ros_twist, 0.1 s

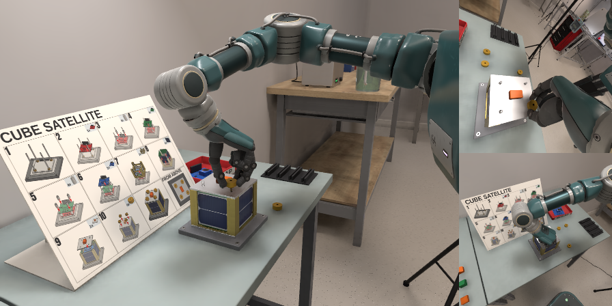R 459 -56 133, 0 1 -100, -75 -67 -1, 17, tips 15 30 124, 24 62 125, 6 62 125, -11 43 56, -22 42 51. Base. Camera 269 620 420, 26 -91 -31, -96 -27 -1

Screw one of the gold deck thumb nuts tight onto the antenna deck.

twist: {linear: {x: -0.001, y: -0.001, z: -0.031}, angular: {x: 0.00, y: 0.00, z: 0.00}}
gripper: {position: 0.002}
thumb: {thumb_x: 0.000, thumb_y: 0.000, thumb_z: 0.000}
index: {index_x: 0.000, index_y: 0.000, index_z: 0.000}
middle: {middle_x: 0.000, middle_y: 0.000, middle_z: 0.000}
ring: {ring_x: 0.000, ring_y: 0.000, ring_z: 0.000}
little: {little_x: 0.000, little_y: 0.000, little_z: 0.000}
cmd_vel: {linear: {x: 0.000, y: 0.000}, angular: {z: 0.00}}
